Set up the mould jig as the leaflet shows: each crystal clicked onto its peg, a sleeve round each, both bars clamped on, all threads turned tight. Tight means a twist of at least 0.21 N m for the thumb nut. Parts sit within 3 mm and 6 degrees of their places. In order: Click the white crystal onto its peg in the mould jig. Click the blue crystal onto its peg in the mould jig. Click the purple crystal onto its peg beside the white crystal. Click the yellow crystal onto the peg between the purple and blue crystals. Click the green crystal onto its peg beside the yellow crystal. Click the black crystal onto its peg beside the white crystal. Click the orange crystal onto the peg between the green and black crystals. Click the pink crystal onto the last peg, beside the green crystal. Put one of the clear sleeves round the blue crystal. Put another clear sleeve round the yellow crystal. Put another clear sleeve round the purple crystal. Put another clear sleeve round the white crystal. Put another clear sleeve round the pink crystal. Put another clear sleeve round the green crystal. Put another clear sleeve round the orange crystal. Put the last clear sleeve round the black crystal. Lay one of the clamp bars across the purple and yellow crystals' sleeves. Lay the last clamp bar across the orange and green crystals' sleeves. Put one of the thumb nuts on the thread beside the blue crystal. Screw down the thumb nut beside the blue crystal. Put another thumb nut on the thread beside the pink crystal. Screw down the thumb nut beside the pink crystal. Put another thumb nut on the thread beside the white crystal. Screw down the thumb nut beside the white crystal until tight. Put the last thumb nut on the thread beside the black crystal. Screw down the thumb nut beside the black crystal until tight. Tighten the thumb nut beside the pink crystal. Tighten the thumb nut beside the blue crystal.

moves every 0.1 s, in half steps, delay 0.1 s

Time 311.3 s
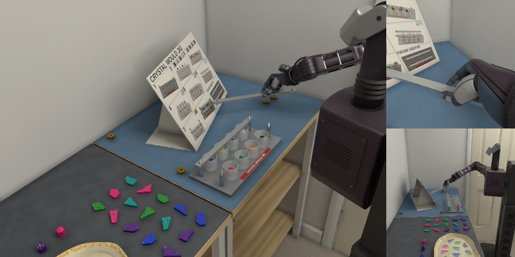C535 R556672545439579491486500599005t513527604i513551605m506538553r492536547l482535543e649618511

R497538488500462500500e500512500
R495542491500460500500e491510505
R494544493499460502500e475494511
R496530498499470502500e468474512
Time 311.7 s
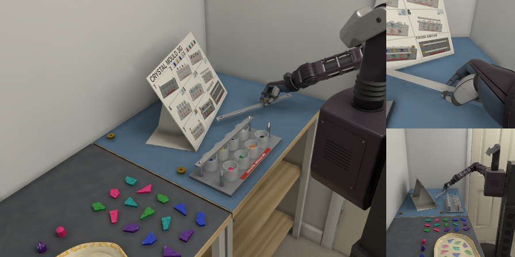C535 R556681542444579474458501591005t513527604i513551605m506538553r492536547l482535543e648620511

R499512502502486501500e479484508
Re495496502
hold
hold
